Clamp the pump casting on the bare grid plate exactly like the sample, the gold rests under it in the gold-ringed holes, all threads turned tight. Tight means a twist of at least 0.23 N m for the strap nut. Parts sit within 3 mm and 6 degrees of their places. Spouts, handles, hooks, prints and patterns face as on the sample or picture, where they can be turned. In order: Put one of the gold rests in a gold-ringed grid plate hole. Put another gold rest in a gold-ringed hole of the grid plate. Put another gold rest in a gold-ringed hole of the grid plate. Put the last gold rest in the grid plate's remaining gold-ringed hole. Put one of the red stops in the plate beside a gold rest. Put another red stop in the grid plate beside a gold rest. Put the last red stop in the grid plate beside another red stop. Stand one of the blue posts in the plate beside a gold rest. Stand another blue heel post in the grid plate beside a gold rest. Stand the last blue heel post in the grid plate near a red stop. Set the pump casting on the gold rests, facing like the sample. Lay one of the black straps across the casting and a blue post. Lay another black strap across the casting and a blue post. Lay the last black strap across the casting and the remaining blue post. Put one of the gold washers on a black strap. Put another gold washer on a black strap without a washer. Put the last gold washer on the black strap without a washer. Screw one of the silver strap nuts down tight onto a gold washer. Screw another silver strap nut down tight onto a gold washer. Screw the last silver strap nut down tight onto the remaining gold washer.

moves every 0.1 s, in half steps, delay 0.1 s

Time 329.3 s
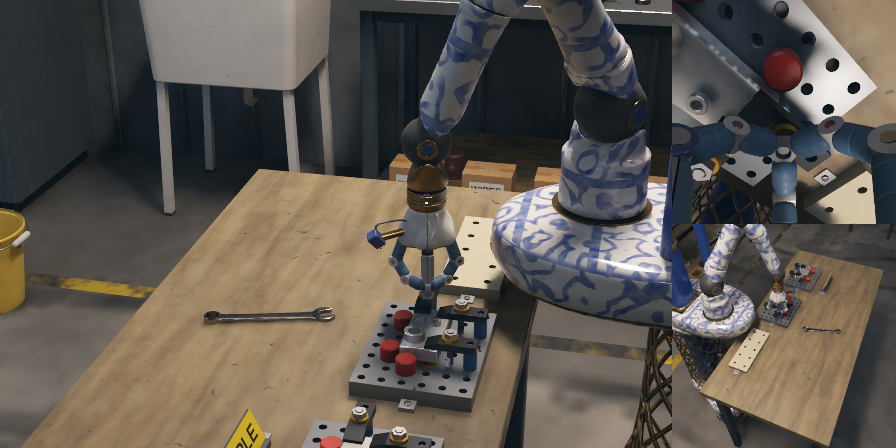C526 R532718630500600498516501599012t500486631i512507631m488507631e570583634

R500502498500596502500t500503498i496497497m505498497
R500502498500574502500t500499500i500500501m499500500
R500502500500542500500t500498500i501501500
Rt500498500i501501500m498500500
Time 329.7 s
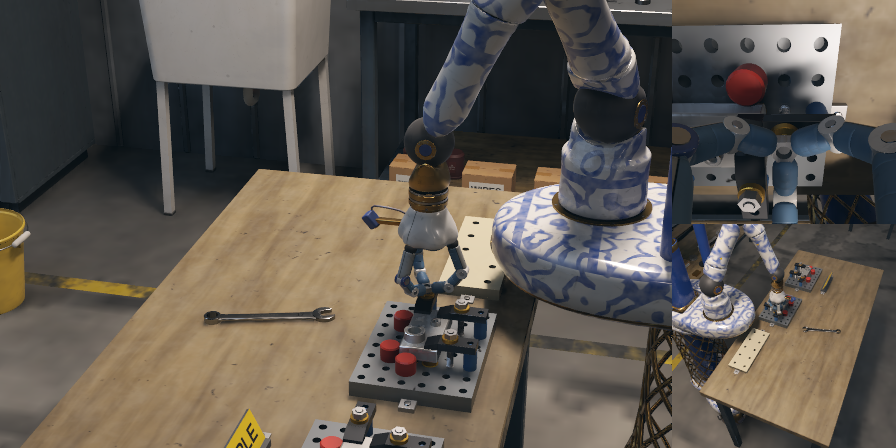C526 R533718630499600499577502564013t500485631i513507631m488508631e573585628

Rt500497500i502501499m498501500
Rt500496500i503502500m496502500
Ri503502500
R500500500500496500500
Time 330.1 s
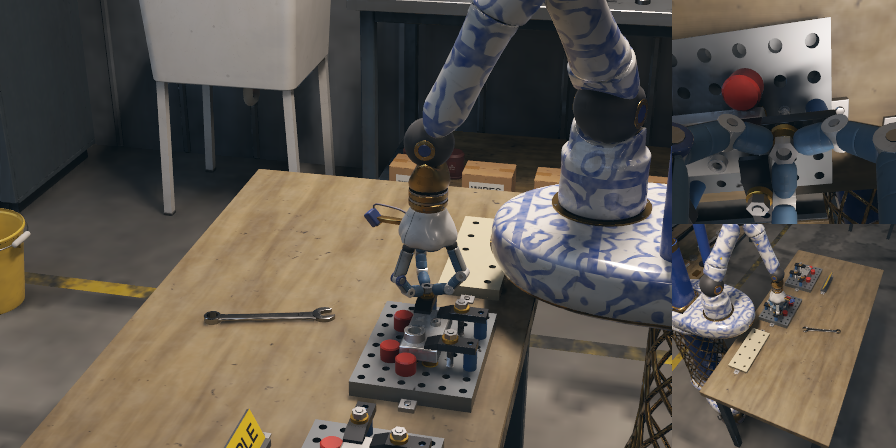C526 R533718630499600499581501559019t500482631i515508631m485509632e573585627

R500498500502474498500t500499501i502501501m498501501
R500496500504446499500t500499501
R502496500502418498500i501501501
R502498500500398498500
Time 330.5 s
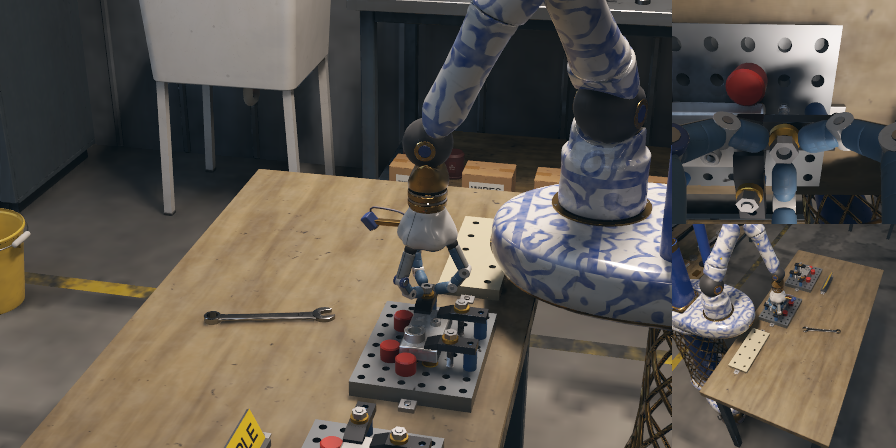C526 R533718630500600500567500575024t500480632i517510632m483510632e573585628

R500500500498392500500
R498500500498390500500
R500498500498390498500
R500500500500392498500
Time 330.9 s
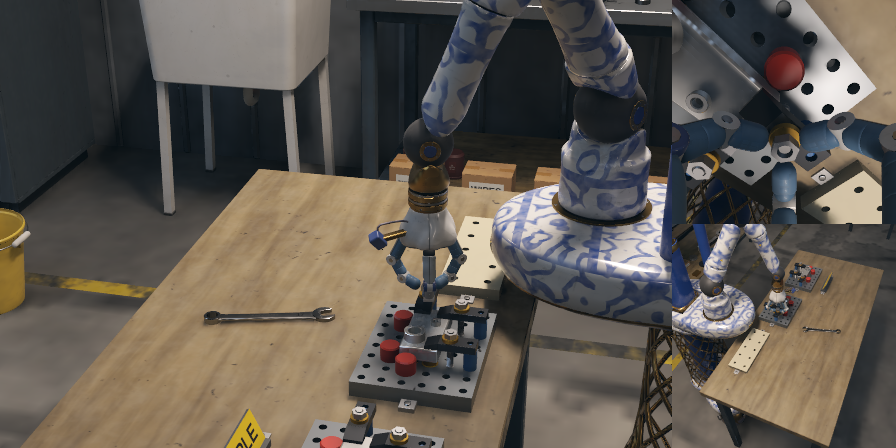C526 R533718630500600500492500600025t500479632i518510632m482510632e571583634

R498500500500392500500
R498500498498390500500
R500498500498390498500
R500498500498392498500
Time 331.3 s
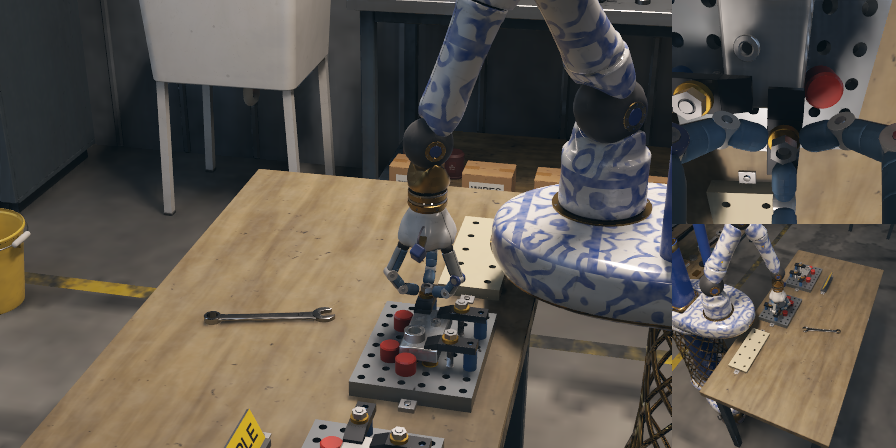C526 R532718629500600500420500561025t500479632i518510632m482510632e568582640

R500500500498392498500
R500500500500390500500
R500500500500392500500
R500500498500392498500
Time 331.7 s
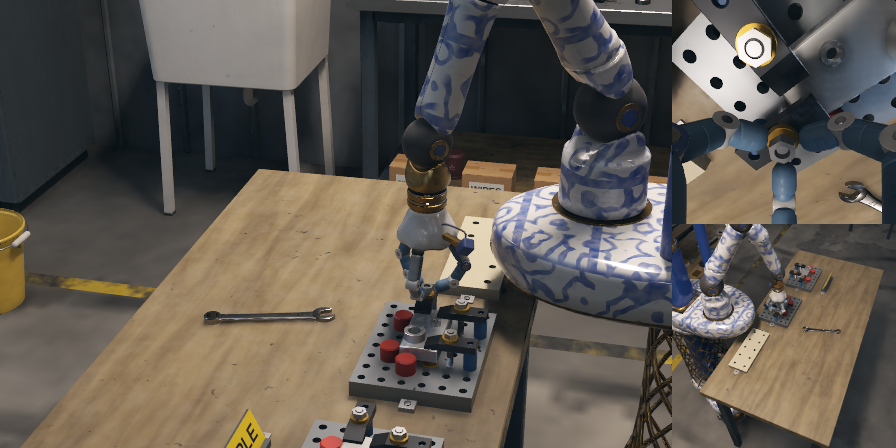C526 R532718629500600500402500481025t500479632i518510632m482510632e566582646

R500500500498390498500
R500500502498392498500
R500500502500392500500
R500500500500390500500
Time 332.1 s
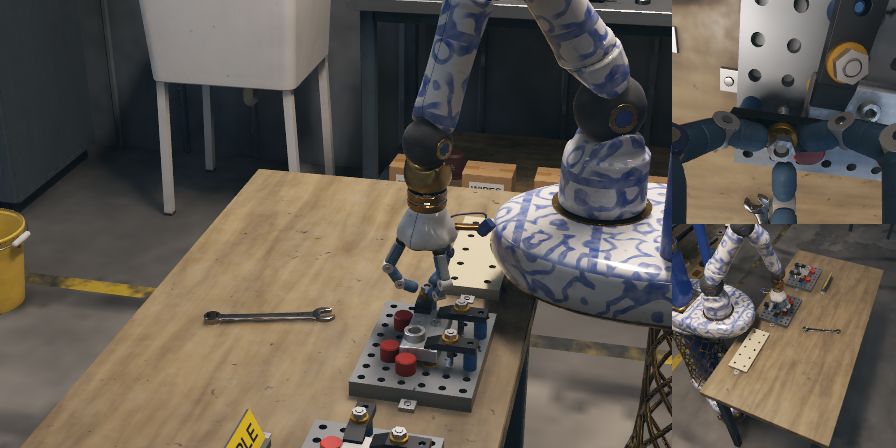C526 R532718629500600500448500415025t500479632i518510632m482510632e563583652

R502500500500390498500
R502500500500392498500
R500498502498392498500
R500498502498390498500
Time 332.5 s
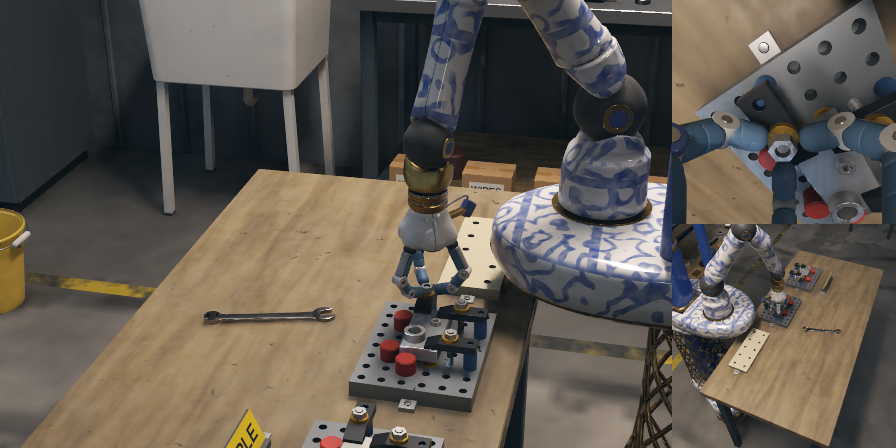C526 R533718629500600501529501404025t500479632i518510632m482510632e560584658

R500500502500390500500
R500500500500392500500
R502500500500392498500
R500500500498390498500
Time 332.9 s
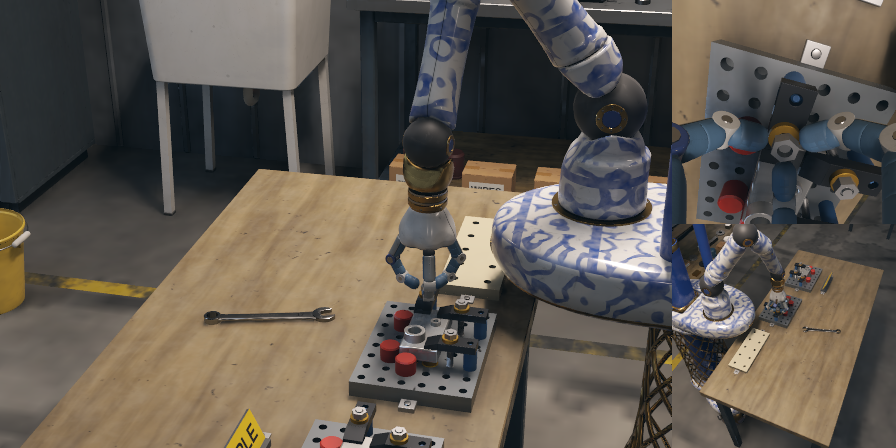C526 R533717630500600501590500457025t500479632i518510632m482510632e557586666

R500500500498390498500
R500500500500394500500t500503500i498499500m502499500
R502500500500410500500t500505500i496498500m504497500
R502500500500430498500t500505500
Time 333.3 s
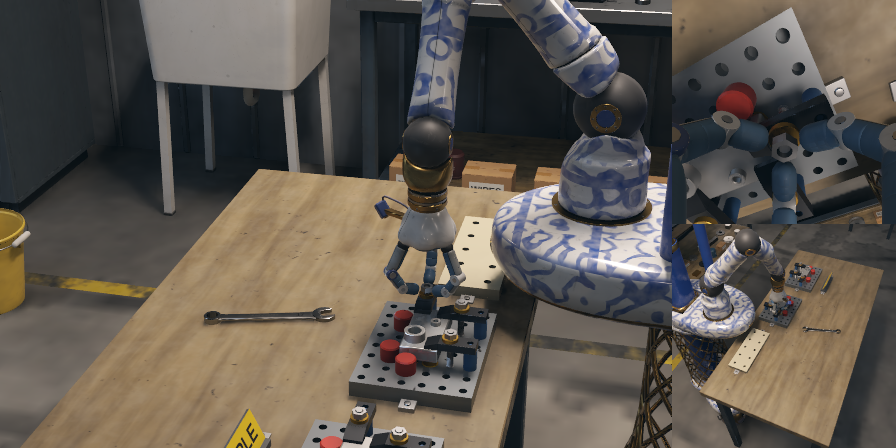C526 R533717630500600501593500538025t500480632i517510632m482510632e554589674

R500500502500462500500t500504500i496497500m504497500
R500500500498488500500t500504500i496497500m504498500
Rt500499500i496497500m504498500
Rt500501499i497498498m503498498
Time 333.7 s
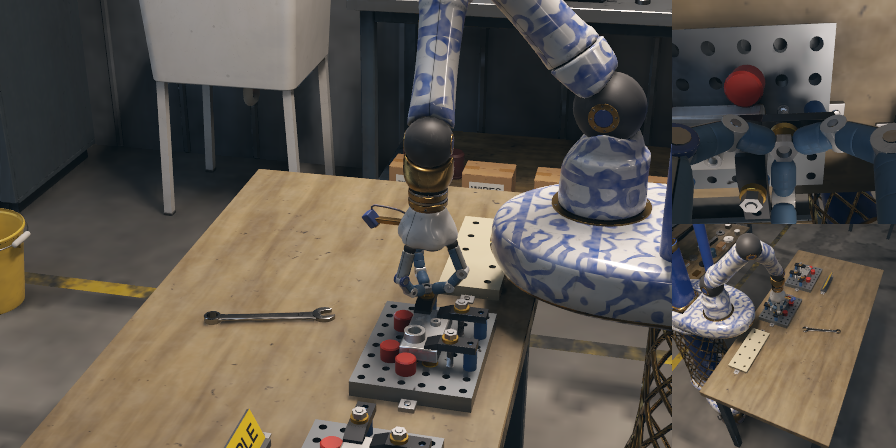C526 R533717630500600500575500566015t500485633i513508633m487508633e552591677

R500500500500506500500t500506495i490495492m509495492
R500500500500528500500t500512492i485492487m515492487
R500500500502556500500t500512491i484491486m516491486
R500498500502584502500t500511492m515491487
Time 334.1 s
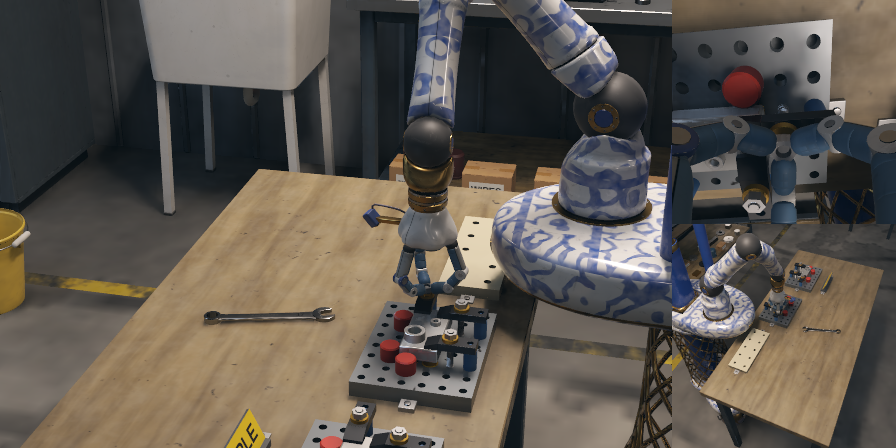C526 R533717630500600500581500559012t500486632i512507632m488507632e553591676

R500498500500602502500t500511493
R500498500500608502500
R500498500500610500500m515491488
R500498500502610500500
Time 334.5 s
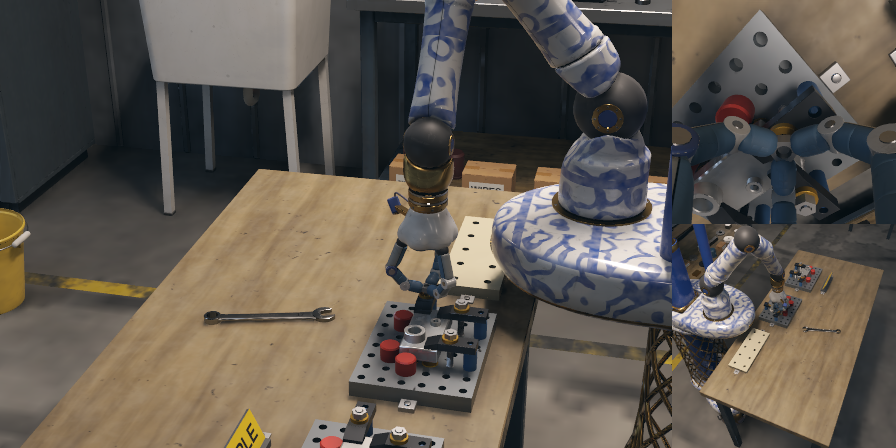C526 R533718630500600500600500491012t500486631i512507632m488507631e556587669

R500498500502610500500
R500498498500608502500
R500498498500610502500
R500498498502610500500
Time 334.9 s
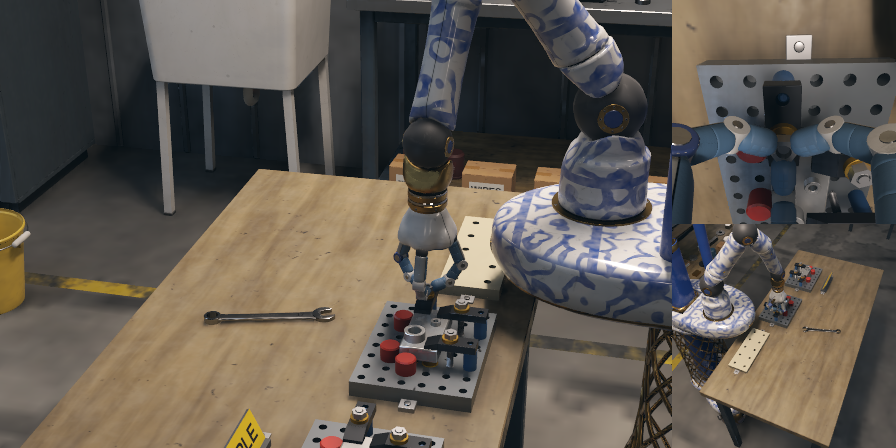C526 R533718630500600500560500420012t500486632i512507632m488507632e559585662

R500498498502608500500
R500498498500608502500
R500498498500610502500
R500498498502610500500
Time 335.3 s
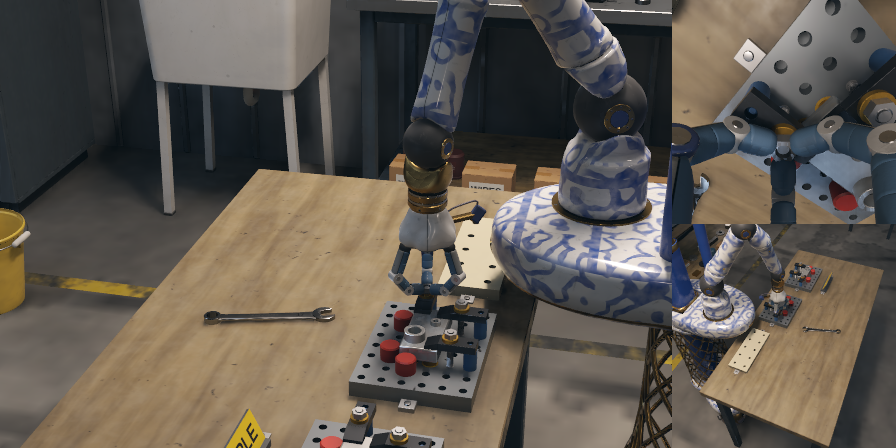C526 R533718630500600500481500402012t500486632i512507632m488506632e562583655

R500498498502608500500
R500498498500610500500
R500500498500610502500
R500498498502608502500
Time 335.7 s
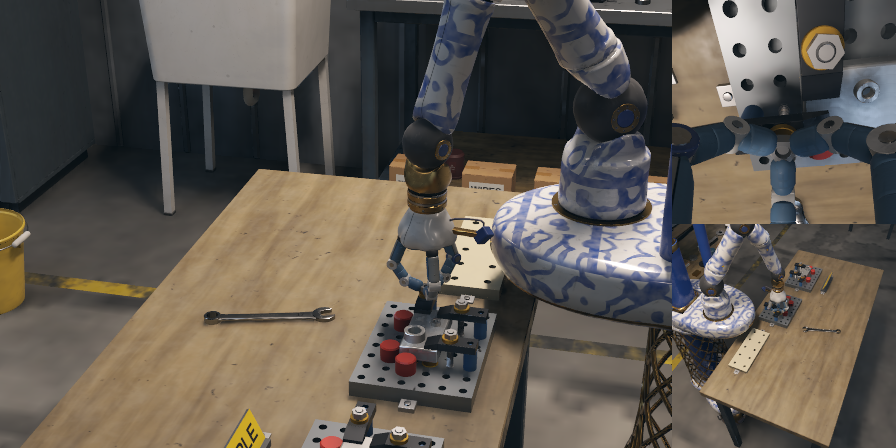C526 R533718630500600500414500449012t500486632i512507632m488506632e564583649

R500498498502608500500e514500465
R500498498500610500500
R500498498500610502500
R502500498502608502500
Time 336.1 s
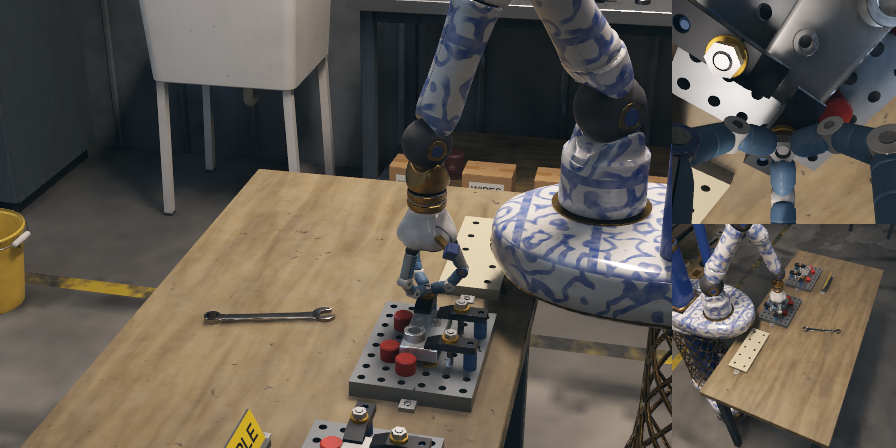C526 R532718630500600500405500530012t500486632i511507631m487506632e567582642

R502500498502608500500
R502498498500610500500
R502500500500610500500
R502500500502608500500
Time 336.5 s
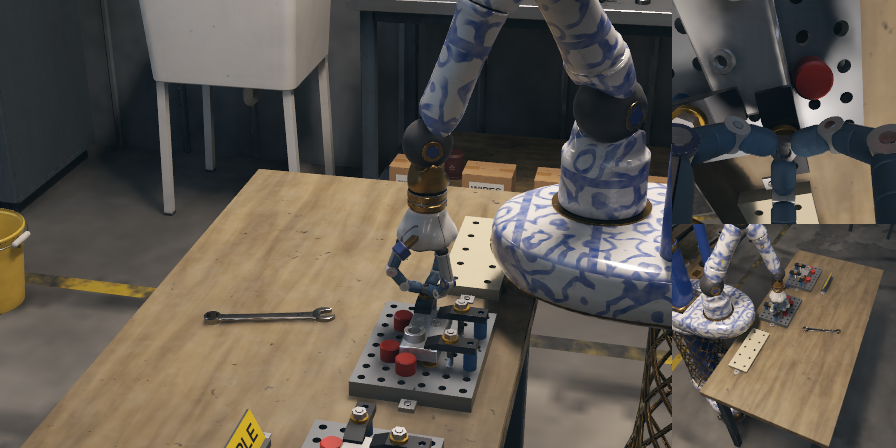C526 R532718630500600500459500591012t500486632i512507632m488507632e569583637

R502500500502610500500
R502500500502610500500
R502500500500606500500t500508494i489492491m512493491
R502500500500590500500t500503498i496497497m504497497
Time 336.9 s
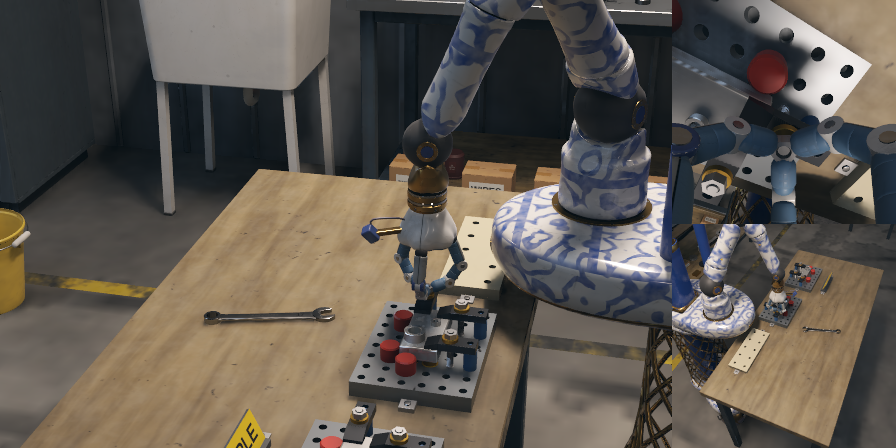C526 R532718630500600500540500592012t500486632i512507632m488507632e572584630

R502498500502570500500t500499500i500501500m499500500
R500498500502540500500t500499500i501501500m499501500
R500500500t500498500i501501500m498501500
Rt500498500i501501500m498501500
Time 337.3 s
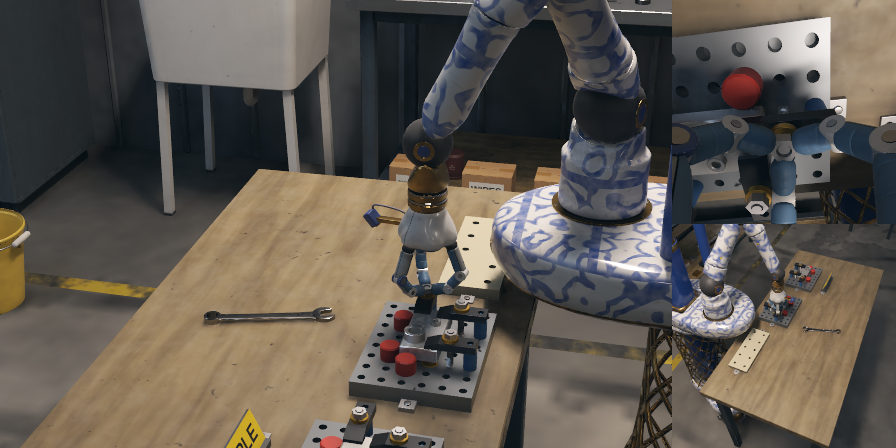C526 R533718630500600500581500559015t500485632i513508632m487507632e574585626

Rt500495500i504503500m496502500
Ri504503500m496502500
Rm497502500
R500500500500494500500i502501500
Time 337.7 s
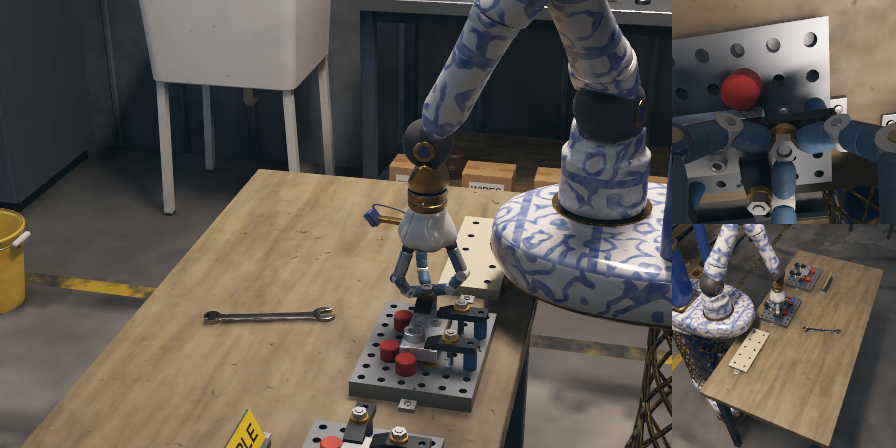C526 R533718630500600500581500559022t500480632i516510632m483509632e574585625

R502500500500472500500
R502498500500446500500
R500498500498418500500
R500500500498400500500
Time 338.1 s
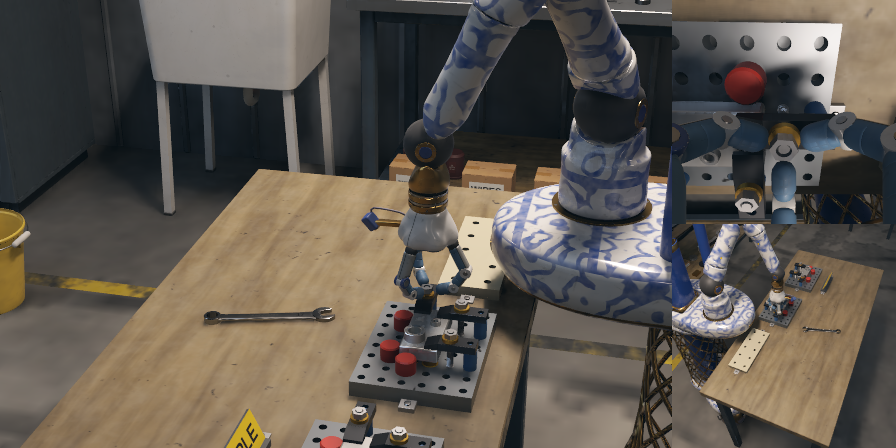C526 R533718630500600501567500575026t500479632i518511632m482510632e573585627

R500500502500392500500
R500498500500390500500
R500498500498390498500
R500500500498392498500
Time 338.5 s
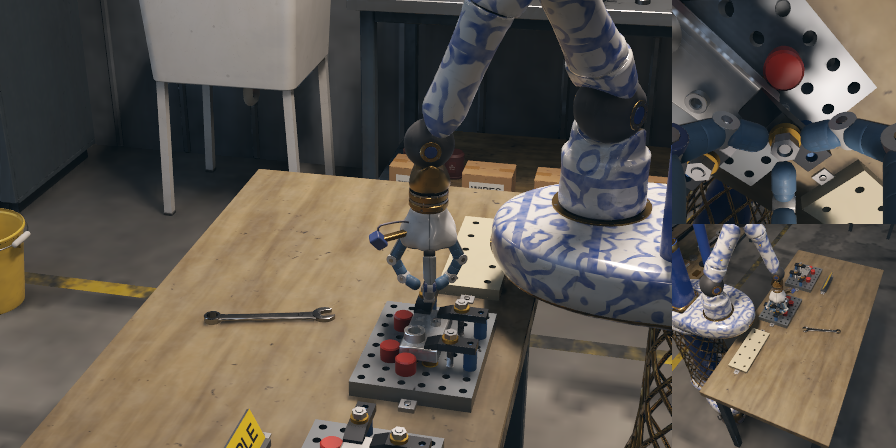C526 R533718630500600500493500600026t500479632i518511632m482510632e571583634

R498500500500392500500
R500500500500392500500
R500500500498392498500
R498500500498392498500
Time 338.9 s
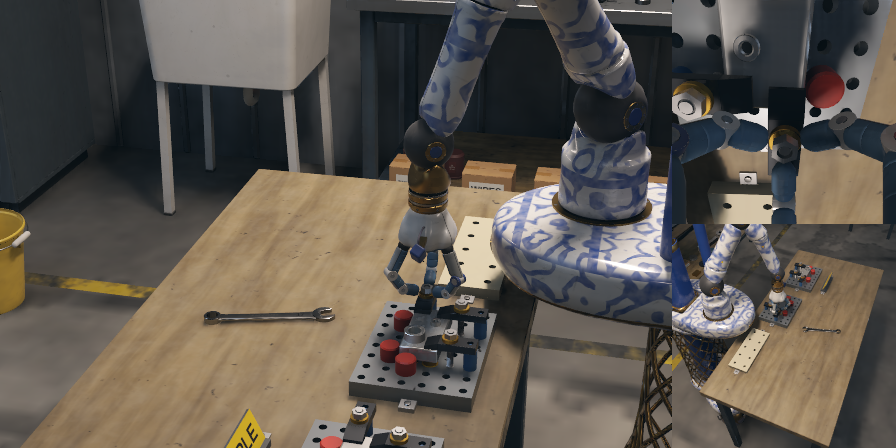C526 R533718630500600500421500562026t500479632i518511632m482510632e568583640

R498498500500392500500
R500498498500392500500
R500500500498392498500
R500500500498392498500
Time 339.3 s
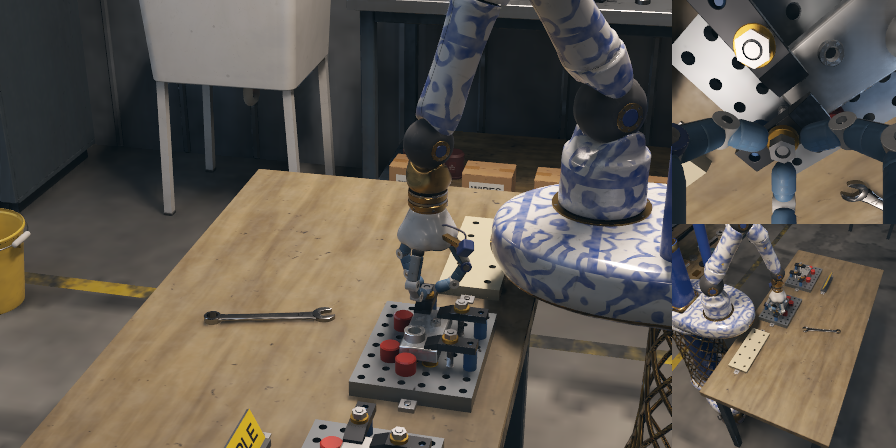C526 R533718629500600500401500483026t500479632i518511632m482510632e566582645

R500500500500392500500
R502500500500392500500
R500500502500392498500
R500500502500392498500
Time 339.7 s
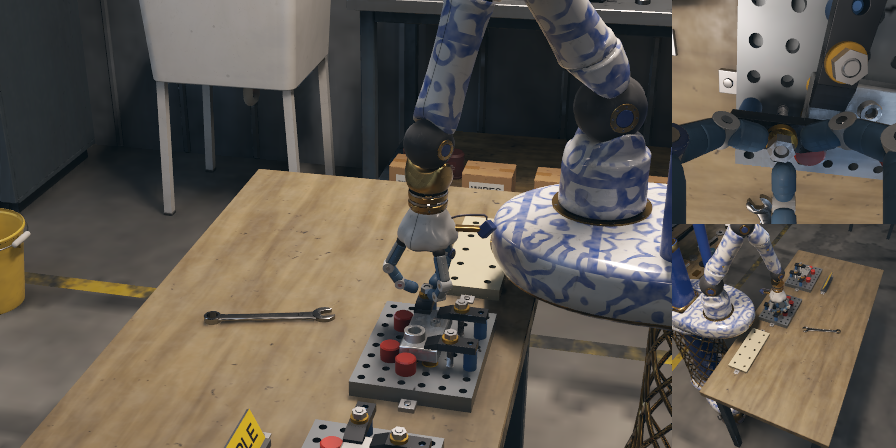C526 R533718629500600500446500416026t500479632i518511632m482510632e563583651

R500500500498392498500
R502500500498392500500
R500498502500392500500
R502498500500390500500
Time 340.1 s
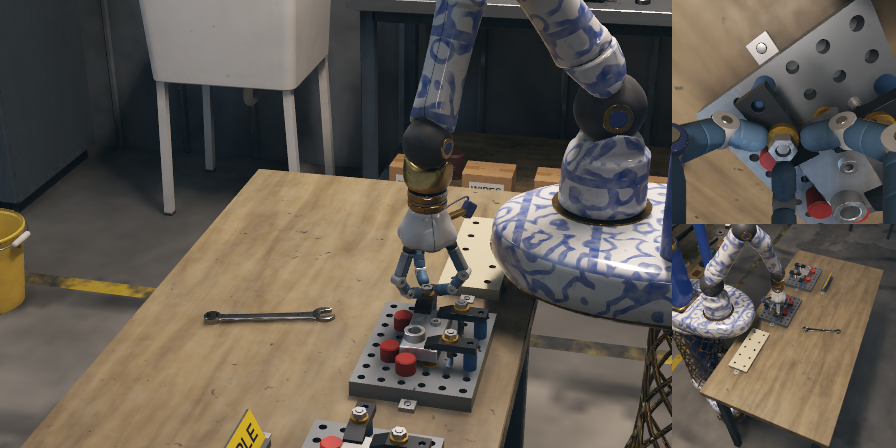C526 R533718630500600500526500403026t500479632i518511632m482510632e560584658

R500500500500392498500
R500500502500392498500
R500500502498390498500
R502500500498392500500
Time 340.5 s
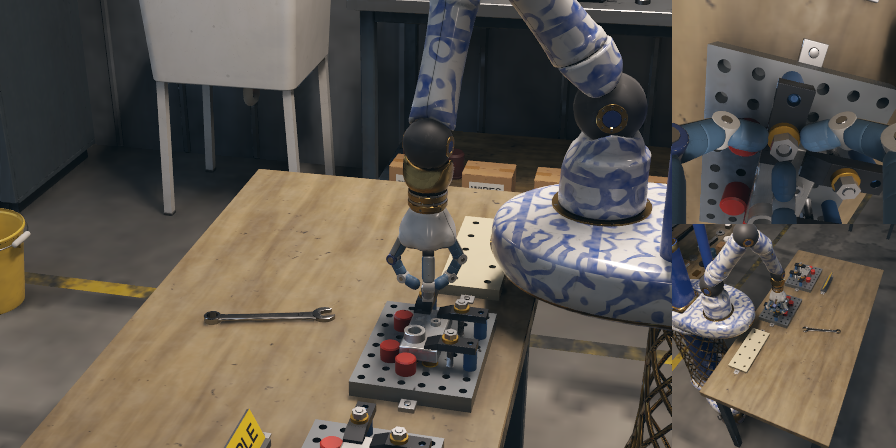C526 R533718630500600500589500455026t500479632i518511632m482510632e557586665

R502500500500392500500
R500500500500394500500t500503500i498499500m502499500
R500500500500410498500t500505500i496497500m504498500
R500500502500432498500
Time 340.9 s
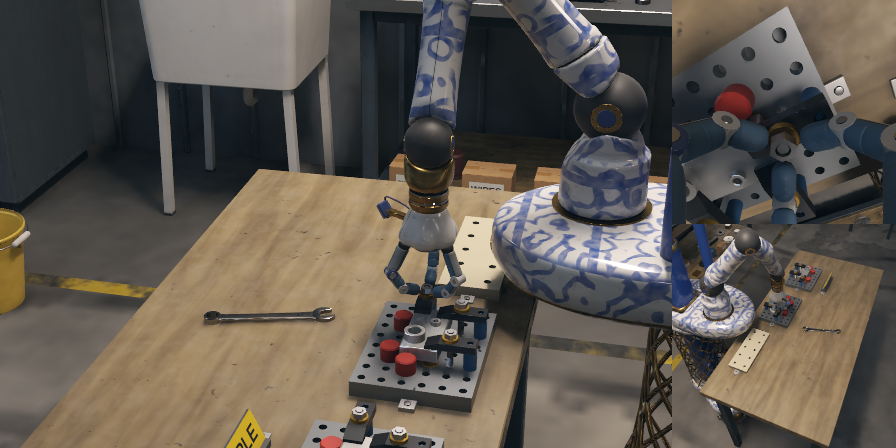C526 R533718630500600500594500535025t500480632i518511632m482510632e554589673

R500500500500462500500t500504500i496497500m504498500
Rt500503500i496498500m504498500
Rt500499500i496498500m504497500
Ri500501500m504497500
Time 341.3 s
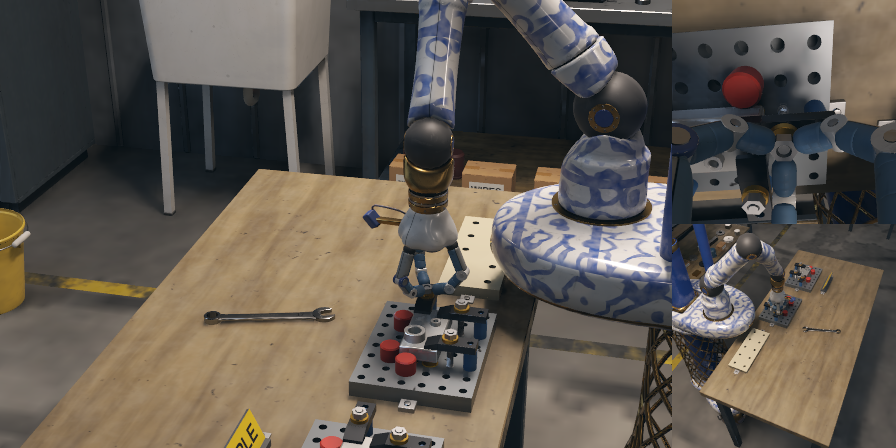C526 R533718630500600501577500564015t500485632i514508633m487508633e552591676

R500500502498504500500t500504498i494497496m506497496
R500500500500528500500t500509495i488493491m511494491
R500500500500556500500t500510494i487492490m513493489
R500500500500582500500t500508495i488494492m511493491
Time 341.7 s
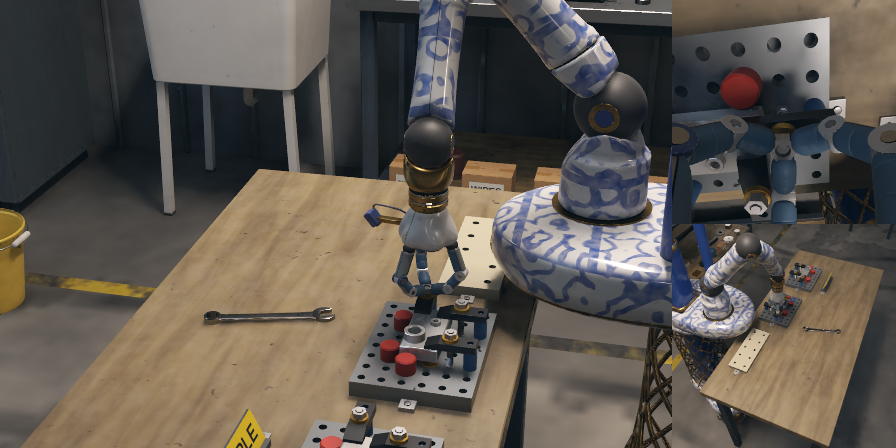C526 R533718630500600500583500556012t500485632i512507632m488507632e553591676

R500498500500600502500t500509494i487493490m512492490
R500498500502608502500t500510493i486492489m514492488
R500498500502610500500t500512492i484491487m516491486
R500498500500608500500
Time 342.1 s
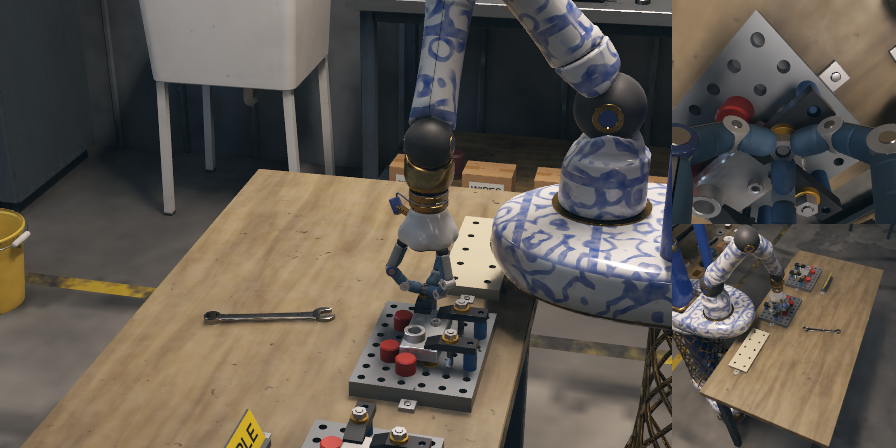C526 R533718630500600500599500488012t500485632i512507632m488506632e556587669

R500498500500608502500
R500498500500608502500m516491487
R500498500500610500500
R500500500502610500500
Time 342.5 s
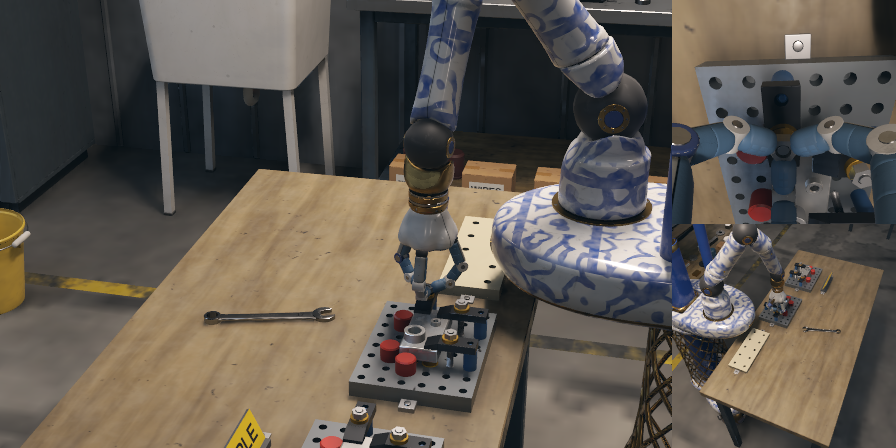C526 R533718630500600500558500419012t500486632i512507632m488507632e559585661

R500500500502608500500
R500498500500608500500
R500498498500608502500
R500498498502608502500
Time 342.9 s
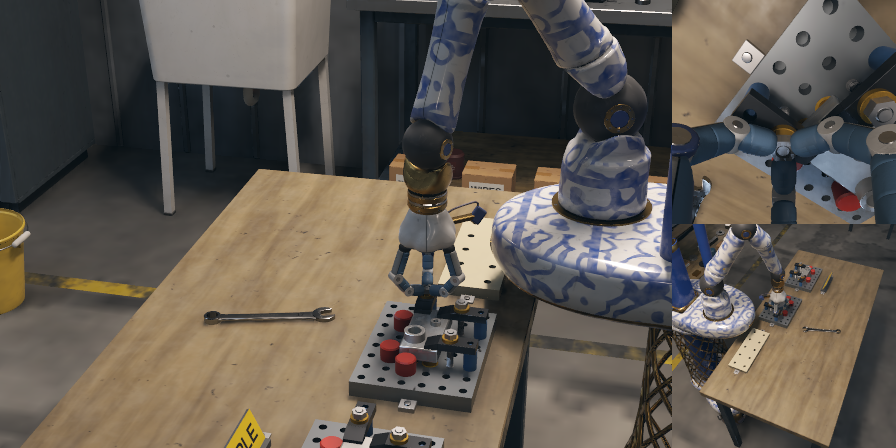C526 R533718630501600500478500402011t500486632i512507632m488507632e561583655

R500498498500608500500
R500498500500608500500
R500498500502608502500
R500498500502610502500
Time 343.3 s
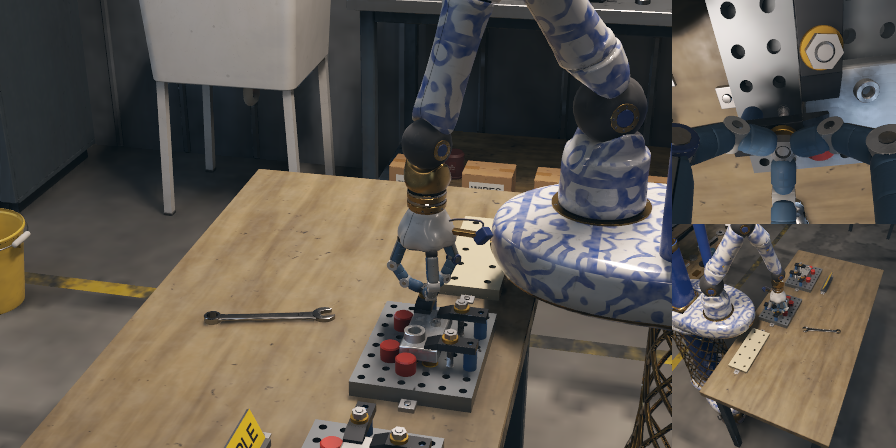C526 R533718630501600500413500450011t500486632i511507632m488506632e564583649

R502498500502610502500
R502498500502608500500
R502498500500608500500
R502498500500608502500
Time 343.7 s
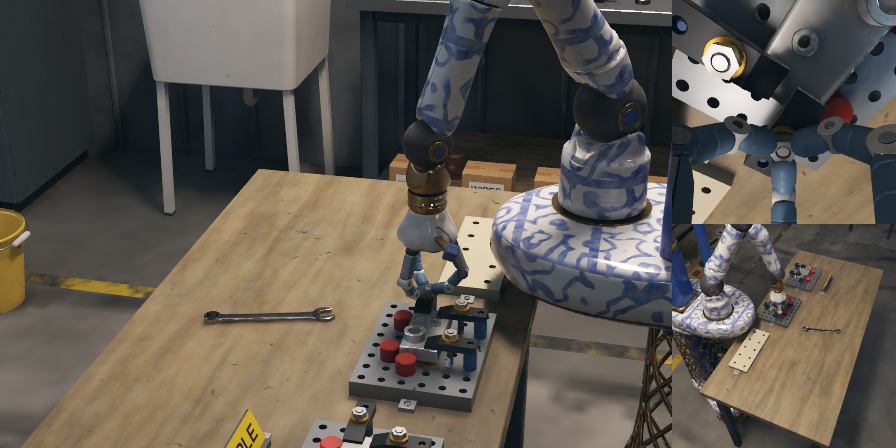C526 R532718630500600500405500531011t500486632i511507632m488507632e566583643

R502498500502608500500
R502498500502608500500
R502498500502608500500
R502498500502608500500
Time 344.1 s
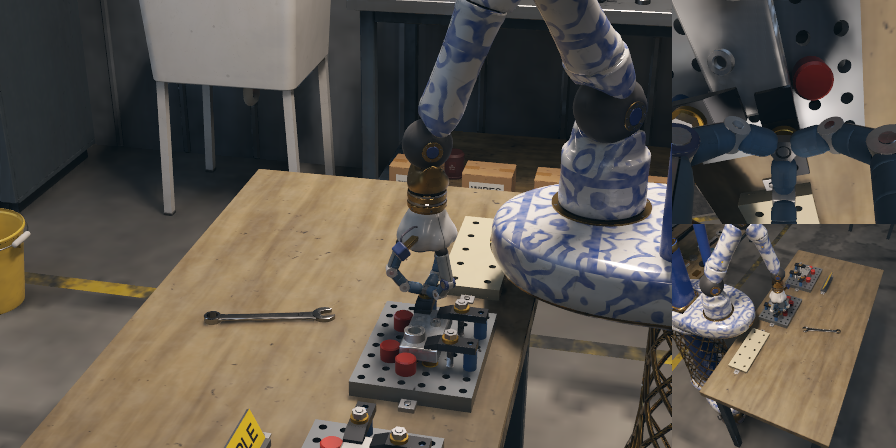C526 R532718630500600500459500591011t500486632i511507632m488507632e569583637

R502498500500608500500
R502498500500608500500e517508464
R502498500502606500500t500509494i488493492m512493491
R502498500502590500500t500503498i496498497m505498497
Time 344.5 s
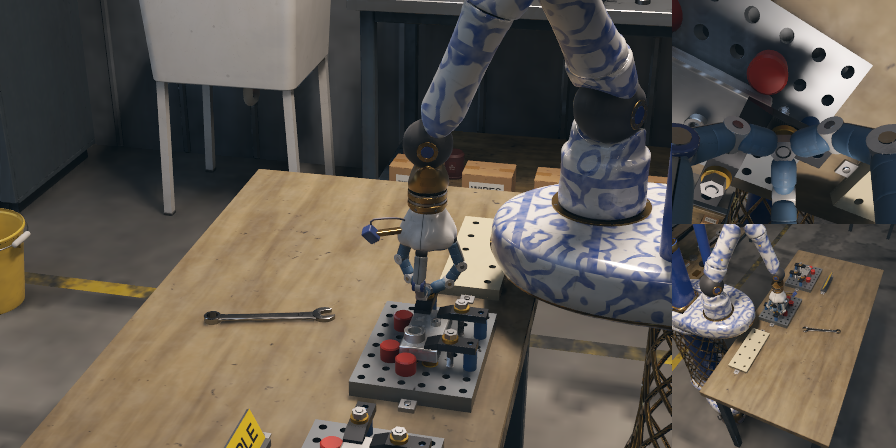C526 R533718630500600499540501592011t500486632i511507632m488507632e572584630

R502498500500568500500t500499500i500501500m500501500
R502500500500538500500i501501500m499501500
Rt500498500i501501500m498500500
Rt500498499i501501499m498501499
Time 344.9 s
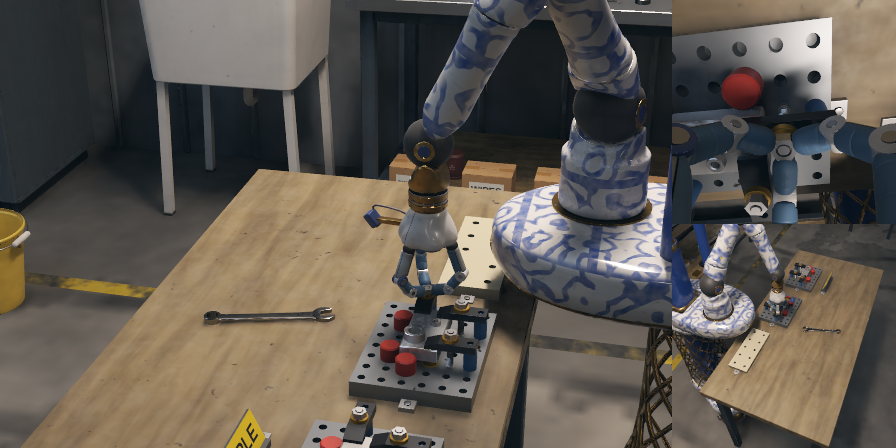C526 R533718630500600500580500560014t500484632i513508633m488508633e574585626

Rt500495499i504503499m494503499
Rt500494500i505503500m495503500
Rt500497501
R500498500500496500500i502500501
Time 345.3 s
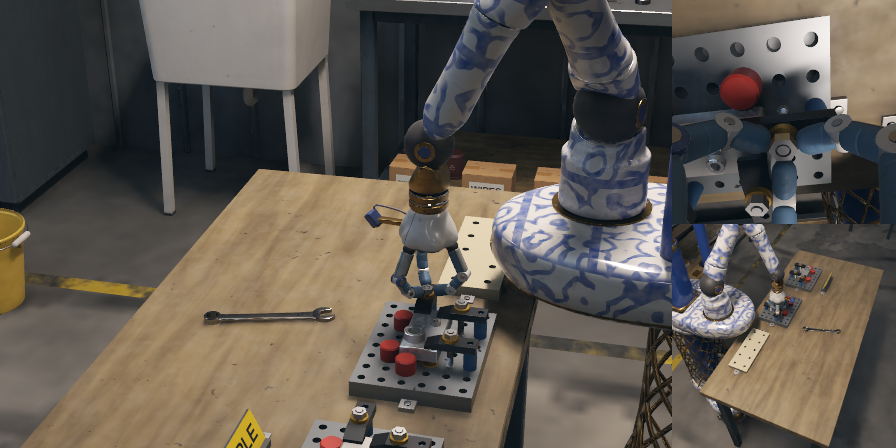C526 R533718630500600500580500559023t500480631i516510632m483510632e574585625

R500498500500472498500
R500496500500444498500
R498496502500418500500
R498498500500400500500
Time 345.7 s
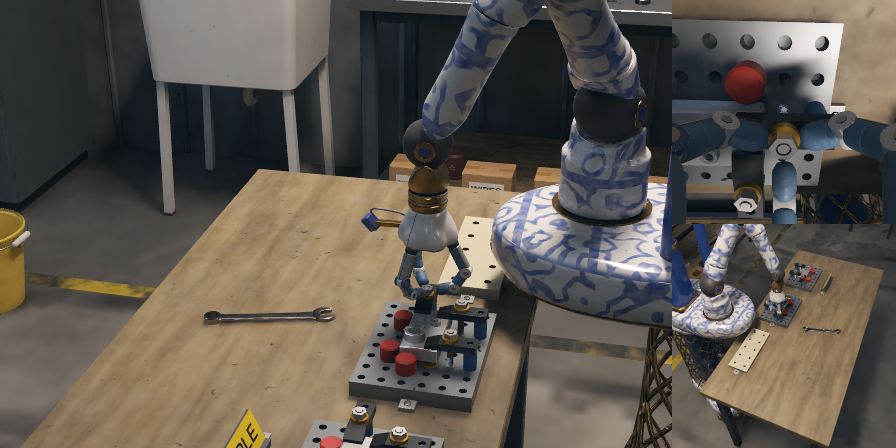C526 R533718630501600500566499575026t500479632i518510633m482511633e573585627

R500500500498392498500
R500500500498392498500
R500500500498392500500
R500498500498392500500
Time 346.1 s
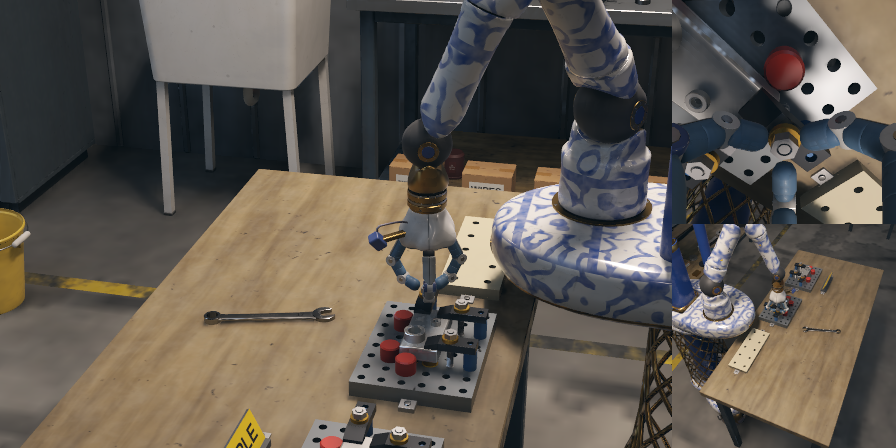C526 R533718630501600500492500600026t500479632i518510633m482511633e571583633

R500498500498390500500
R500500500500390500500
R500500500500392498500
R498500500498392498500
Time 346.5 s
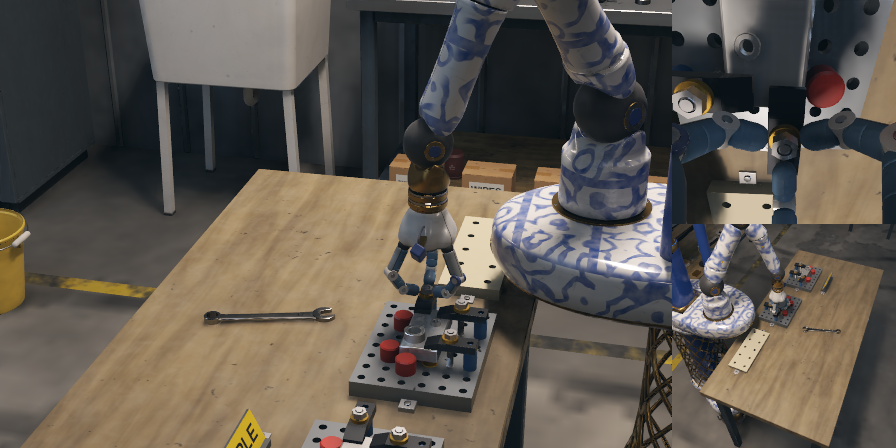C526 R533718630500600500420500561026t500479632i518510633m482511633e568583639

R498500500498392498500
R500498500498392500500
R500498498498390500500
R500500500500390498500
